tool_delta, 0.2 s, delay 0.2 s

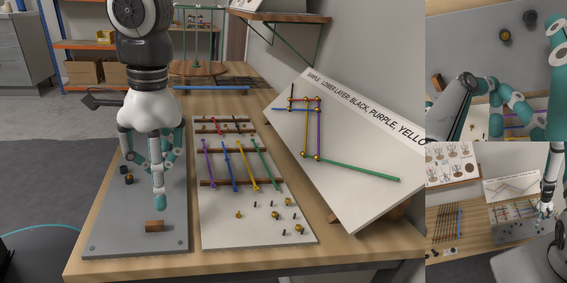R -92 266 370, 0 100 0, 84 0 55, 0, tips 0 -8 145, 89 -29 145, 5 7 146, -5 6 145, -96 -32 142. Camera 320, 2 49 87, 100 -4 0

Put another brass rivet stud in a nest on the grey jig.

R578462503500501500499t500504498i500500500m497496498r502497498l497499498
